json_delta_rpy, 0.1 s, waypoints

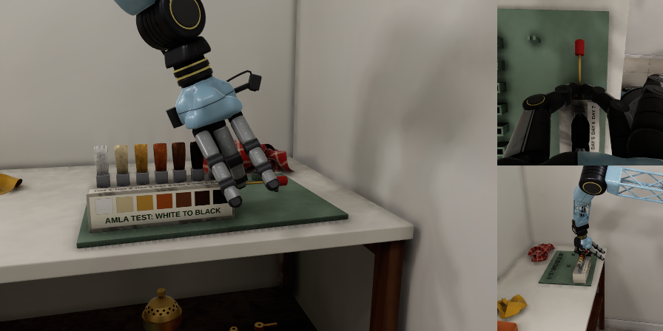R 563 -534 73, -10 -36 -93, -96 27 0, 0, tips 0 -14 174, 30 118 163, 0 9 176, -30 121 161. Camera -51 -203 246, 85 -49 -22, -50 -87 0

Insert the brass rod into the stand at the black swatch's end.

{"arm": {"position": {"x": 0.2, "y": -0.3, "z": -0.8}, "rotation": {"roll": -0.4, "pitch": 0.2, "yaw": -0.1}, "grip": 0.05, "thumb": {"thumb_x": 0.0, "thumb_y": -6.0, "thumb_z": 0.0}, "index": {"index_x": 0.0, "index_y": 4.0, "index_z": -3.7}, "middle": {"middle_x": 0.0, "middle_y": 6.5, "middle_z": 0.0}, "ring": {"ring_x": 0.0, "ring_y": 0.4, "ring_z": -0.4}}}
